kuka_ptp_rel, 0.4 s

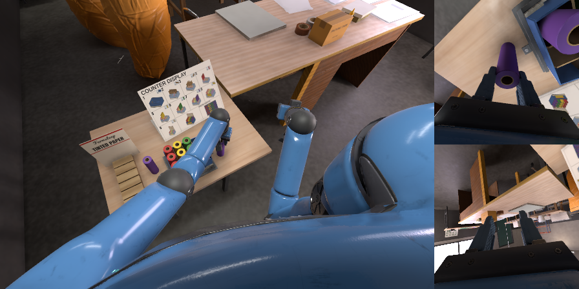R joints 32 -3 133 0 -77 0, 475 -458 1189, 68 -42 -60, 52 85 0, 47. L joints -43 43 42 -1 -76 8, 539 -203 980, 13 -9 -99, 58 82 0, 39. Torso joints 845. Base. Camera 94 -23 1755, 48 -17 -86, -34 -94 0

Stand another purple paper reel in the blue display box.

R: PTP_REL {A1 -0.01, A2 -0.04, A3 0.06, A4 -0.01, A5 -0.01, A6 0.01}
L: PTP_REL {A1 0.28, A2 -1.73, A3 11.21, A4 0.07, A5 -9.49, A6 -0.47}
L: GRIP(29.4)
